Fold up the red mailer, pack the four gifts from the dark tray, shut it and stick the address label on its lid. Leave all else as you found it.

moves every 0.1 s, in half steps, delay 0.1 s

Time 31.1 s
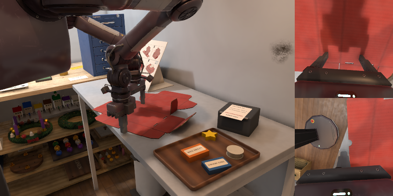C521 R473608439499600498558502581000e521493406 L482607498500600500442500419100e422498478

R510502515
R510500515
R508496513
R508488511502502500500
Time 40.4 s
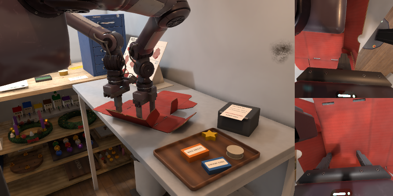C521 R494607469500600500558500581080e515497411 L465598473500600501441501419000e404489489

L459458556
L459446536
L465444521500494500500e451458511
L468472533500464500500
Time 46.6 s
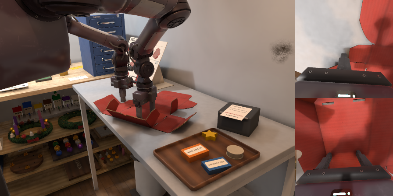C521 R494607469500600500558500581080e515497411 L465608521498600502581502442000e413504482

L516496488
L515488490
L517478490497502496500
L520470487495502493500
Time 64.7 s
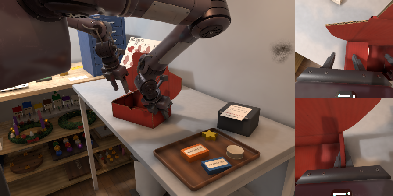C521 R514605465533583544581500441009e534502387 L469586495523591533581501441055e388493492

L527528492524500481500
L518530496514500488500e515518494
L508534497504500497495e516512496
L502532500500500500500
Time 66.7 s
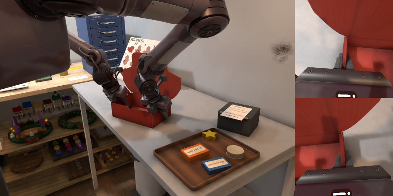C521 R513605466532583545581500441009e534502388 L471603497534582547581500442010e390501491

L505538495
L505540495
hold
hold
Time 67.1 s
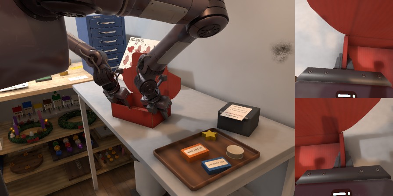C521 R513605465532583545581500441009e534502388 L471605497533583546581500442010e391502490

L506532497
hold
hold
R500508498502500500516 L506516497500502500516
R500498498 L506502497
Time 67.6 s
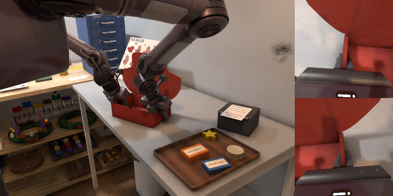C521 R513605465532584545581500441009e534502387 L471605496532583545581501441009e390503490

R502496498 L506498497
R499488496 L503490495500500498500e506492499
R493458493493500505500 L497460492491500505500e501476504
R491426491480500515500 L492426489482500513500e495464507
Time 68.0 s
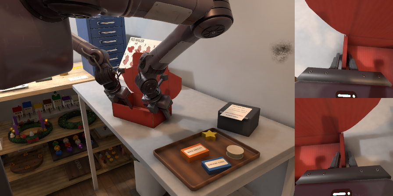C521 R514602465531585542581500441025e535500386 L472602496531585542581500441025e390500491

R491410491476498517500 L488410489476498517500e497454508
R492412483476500517539 L481414491476498517500e497452506
R508432453482506517500 L449434481480500515500
R523454418488512514500 L409460472486500512500
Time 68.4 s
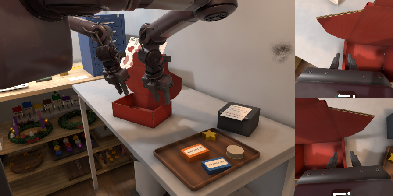C521 R513584460519594527580501440054e538491383 L466584494520594527581500441025e385490493

R530476393490518514500 L386480463486500512500
R530492383490524516500e527490405 L375492459482500513500
R533504384488528516500e518494411 L371500461480500515500
R533510388486528516500e510498414 L372502463480500517500
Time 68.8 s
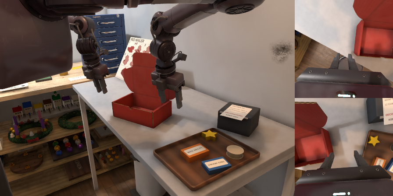C521 R520581436512598517568504427064e544488362 L439582485511598514581500441025e365488492

R535516386484528516500e504502413 L374500465480498515500
R533518386486528516500e498500411 L376498467482500513500
R531520389487524512500 L391496469487500510500
R530524395487522510500 L416494473493500507500
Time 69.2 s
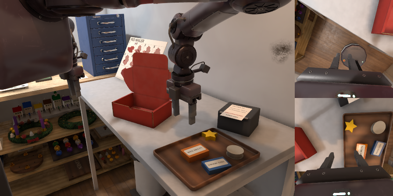C521 R528585411503600505552503414064e544489341 L413581478502600502581499442025e343487485

R522534414491516507500 L453496484
R518538441494508503500 L485500496
R512526470
hold
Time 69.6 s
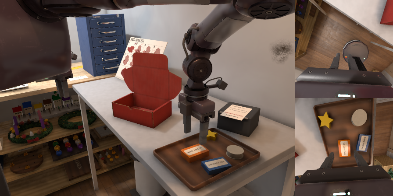C521 R532592397500600500545500411064e542490332 L408581476500600500581500441025e339487482

R498500500500500500500
R496498499
hold
hold
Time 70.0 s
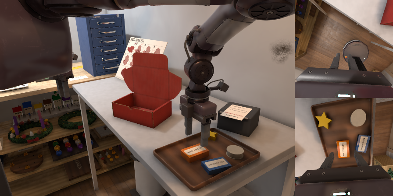C521 R532592397500600500545500410064e542490331 L407581476500600500581500441025e339487482

L498500498
R498498500 L496500499
hold
hold
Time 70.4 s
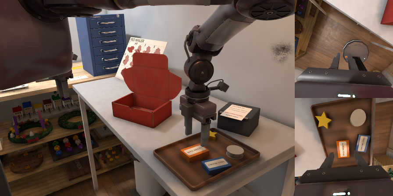C521 R532592397500600500545500411064e542490332 L407581476500600500581500441025e338488482

hold
R498528500
R498554502
R498558500
R498548500
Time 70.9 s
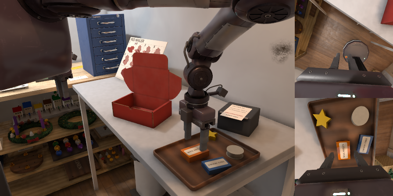C521 R532600398500600500545500411064e542493335 L407581476500600500581500441025e338488482

R498534498
R498518498
hold
R500500498
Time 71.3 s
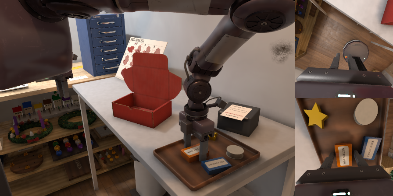C521 R532606398500600500545500411064e542495337 L407581476500600500581500441025e338488482

R500500500500502500478
hold
hold
R498498498
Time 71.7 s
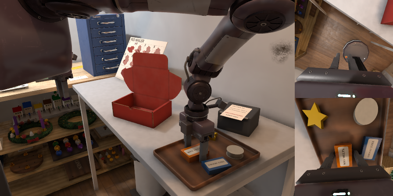C521 R532607398500600500544500410061e543495337 L407581476500600500581500441025e338488482

hold
hold
hold
R500498498500500500495
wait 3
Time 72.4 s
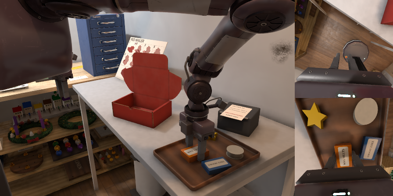C521 R532606398500600500544500410047e543495337 L407581476500600500581500441025e338488482

R496466503e501484496
R493434511502498500500e501474492
R482426543500494500500
R468436577498490500500
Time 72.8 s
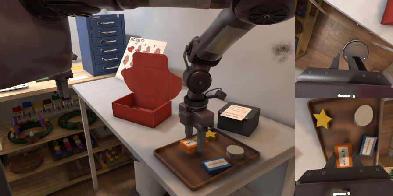C521 R531595402500600501546501411047e543491338 L407581476500600500581500441025e338487482

R459448600498486500500
R454460609500484500500
R448466606500482500500e496494618
R443470603502480500500e486490619 L497498496
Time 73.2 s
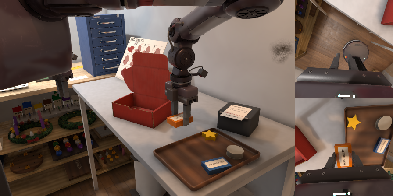C521 R521586425500600500556500417047e544490361 L407581476500600500581500441025e338487482

R439476601502480500500
R437480600502480500500
R435484600500480500500
R433488600500480500500
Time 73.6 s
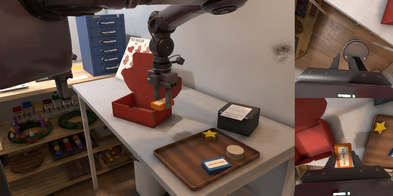C521 R507582448500600500568500427047e537489385 L407581476500600500581500441025e338487482

R427492599502480500500e438498604
R426498593502482500500e427496599 Le505496505
R423504589502484500500
R422512581502486500500
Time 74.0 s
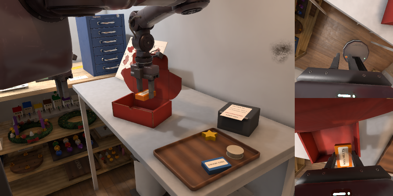C521 R490582470500600500578500437047e521489407 L407581476500600500581500441025e338487482

R434524564502490500500
R452528545502494500500
R474520520
hold
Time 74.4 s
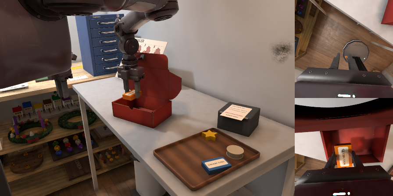C521 R479587481500600500581500441047e508493417 L407581476500600500581500441025e338487482

R503498495
hold
R500504498
R498532498
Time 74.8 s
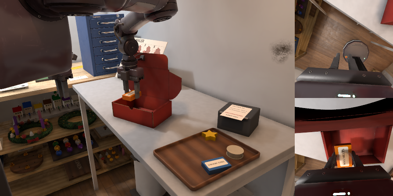C521 R479587481500600501581500441047e508494417 L407581476500600500581500441025e338487482

R499562496
R501570496500500500500
R503566495e473532508
R501550496
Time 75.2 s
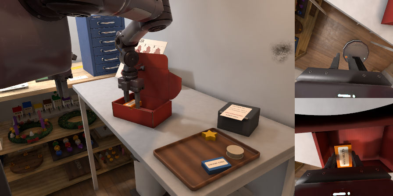C521 R479602481500600500581500441047e503501418 L407581476500600500581500441025e338487482

R499532496502500500510
R499514496
R499504496500500500500
hold
